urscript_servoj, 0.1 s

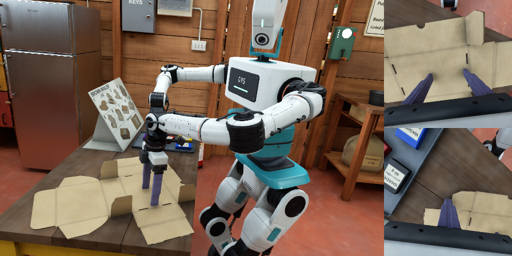R joints 82 39 -98 106 -99 78 -116, 424 -148 17, 0 2 -100, -8 100 2, 0. L joints 80 24 -94 87 78 -80 69, 503 95 15, 7 1 -100, -8 100 0, 92. Torso joints 327. Base. Camera 681 860 541, -36 -87 -34, -93 35 8
servoj([1.4347, 0.6783, -1.7121, 1.8543, -1.7268, 1.3633, -2.0208]) # right
rq_move(255) # right
servoj([1.4027, 0.4245, -1.6479, 1.5166, 1.3581, -1.3916, 1.2008]) # left
rq_move(72) # left
set_torso([0.327])
set_base([0.000, 0.000, 0.0000])

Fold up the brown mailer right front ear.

servoj([1.4378, 0.7217, -1.6643, 1.8692, -1.6619, 1.3280, -2.0653]) # right
servoj([1.3812, 0.4194, -1.6627, 1.5036, 1.3380, -1.3649, 1.2003]) # left
set_torso([0.326])
set_base([0.000, 0.000, 0.0003])
